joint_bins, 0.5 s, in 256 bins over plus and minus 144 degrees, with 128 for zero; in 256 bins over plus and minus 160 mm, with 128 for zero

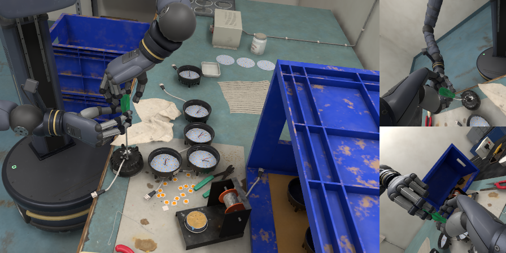R joints 47 41 -73 92 63 13 85, 593 -27 203, 9 100 0, 100 -9 0, 12, tips 16 33 124, 24 61 125, 6 59 125, -10 42 56, -22 42 51. L joints 87 2 -79 37 117 -93 -87, 595 -21 248, 0 0 -100, 56 83 0, 29, tips 15 -25 124, 23 -69 125, 6 -69 125, -10 -40 61, -22 -40 55. Torso joints 699. Camera 1139 -360 743, -52 53 -67, 65 75 9

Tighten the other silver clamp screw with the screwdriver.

128 128 128 128 128 128 128 0 128 128 128 128 128 128 128 128 128 128 128 128 128 128 128 127 136 128 143 125 139 146 78 128 128 128 128 129 128 128 128 128 128 128 130 128 129 130 128
